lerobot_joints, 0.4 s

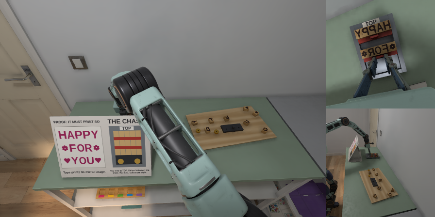R joints -34 66 -7 66 -4 37 39, 640 310 845, 25 -3 -97, -7 -100 1, 27. Torso joints 428. Base. Camera 1 133 1567, 71 -2 -71, -3 -100 0
{"j1.pos": -34.2, "j2.pos": 65.7, "j3.pos": -7.1, "j4.pos": 65.7, "j5.pos": -3.9, "j6.pos": 37.4, "j7.pos": 38.8, "grip.pos": 20, "t1.pos": 427.9, "forward.pos": 0.0, "left.pos": 0.0, "turn_left.pos": 0.0}

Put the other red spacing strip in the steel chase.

{"j1.pos": -32.7, "j2.pos": 68.1, "j3.pos": -6.6, "j4.pos": 60.7, "j5.pos": -3.7, "j6.pos": 39.2, "j7.pos": 37.6, "grip.pos": 15, "t1.pos": 427.9, "forward.pos": 0.0, "left.pos": 0.0, "turn_left.pos": 0.0}
